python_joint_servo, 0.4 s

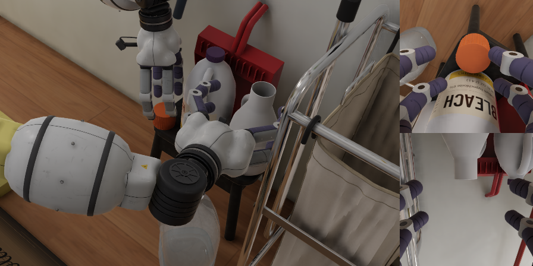R joints 68 4 -56 23 -48 67 -6, 987 60 596, 10 97 -22, -99 10 0, 139, tips 30 -82 235, 29 82 235, -29 82 235, -29 -82 235. L joints 33 19 -33 98 -150 103 140, 731 233 389, 17 -6 -98, -23 97 -10, 83, tips 30 47 234, 29 -62 235, -29 -46 234, -29 61 235. Torso joints 356. Camera 1104 -737 1308, -18 68 -71, 93 35 10
right.servo_j([1.190, 0.070, -0.970, 0.408, -0.841, 1.173, -0.111])
right.gripper.move(0.139)
right.move_thumb(0.030, -0.082, 0.235)
right.move_index(0.029, 0.082, 0.235)
right.move_middle(-0.029, 0.082, 0.235)
right.move_ring(-0.029, -0.082, 0.235)
left.servo_j([0.576, 0.337, -0.576, 1.718, -2.609, 1.793, 2.441])
left.gripper.move(0.083)
left.move_thumb(0.030, 0.047, 0.234)
left.move_index(0.029, -0.062, 0.235)
left.move_middle(-0.029, -0.046, 0.234)
left.move_ring(-0.029, 0.061, 0.235)
torso.move(0.356)

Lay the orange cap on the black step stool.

left.servo_j([0.559, 0.332, -0.551, 1.751, -2.634, 1.802, 2.435])
left.move_middle(-0.029, -0.047, 0.234)
left.move_ring(-0.029, 0.062, 0.235)
